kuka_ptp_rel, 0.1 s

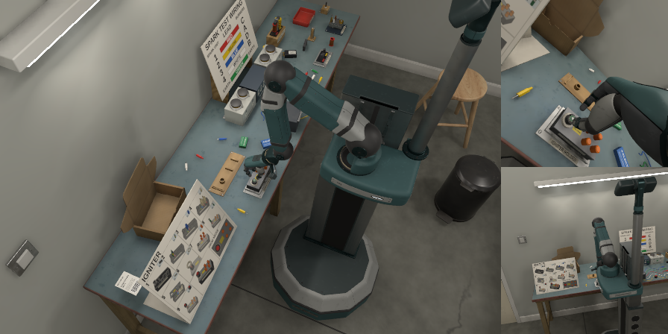R joints 87 53 138 -47 0, 92 -371 101, 0 2 -100, 5 -100 -2, 9, tips 15 30 124, 15 64 125, 7 44 71. Torso joints 791. Base. Camera 1016 39 1614, -52 -24 -82, -41 91 0

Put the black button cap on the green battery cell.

GRIP(9.6)
